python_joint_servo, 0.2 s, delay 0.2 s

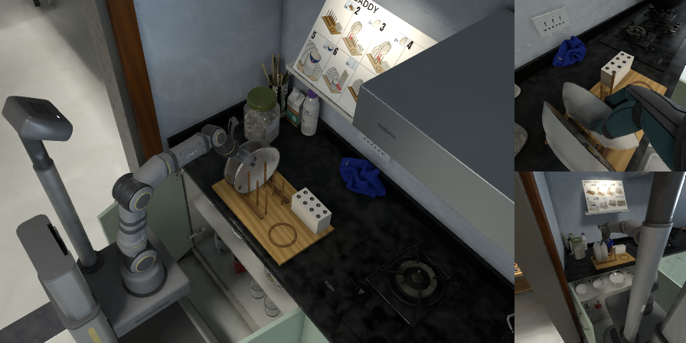R joints -3 2 9 98 -20 51 111, 537 65 994, 47 47 -75, 28 -88 -38, 0, tips 12 34 104, 19 47 105, 3 46 104. Torso joints 409. Base. Camera -147 -886 2323, 39 51 -77, 80 -60 0
arm.servo_j([-0.047, 0.040, 0.155, 1.708, -0.354, 0.884, 1.943])
arm.gripper.move(0.000)
arm.move_thumb(0.012, 0.034, 0.104)
arm.move_index(0.019, 0.047, 0.105)
arm.move_middle(0.003, 0.046, 0.104)
torso.move(0.409)
base.move(0.000, 0.000, 0.000)

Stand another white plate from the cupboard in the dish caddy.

arm.servo_j([-0.011, -0.036, 0.122, 1.716, -0.290, 0.930, 1.830])
arm.gripper.move(0.006)
arm.move_thumb(0.011, 0.031, 0.103)
arm.move_index(0.017, 0.051, 0.105)
arm.move_middle(0.003, 0.050, 0.104)
